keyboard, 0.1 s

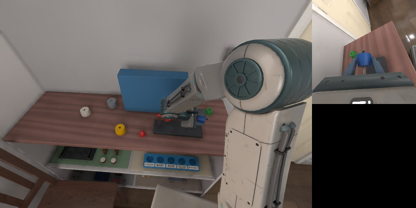R 210 542 432, 71 64 30, -9 50 -86, 44. Base. Head 17 46. Camera 1493, 0 72 70, 100 0 0

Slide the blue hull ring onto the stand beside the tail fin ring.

> a9 w1 q2 j3 x1
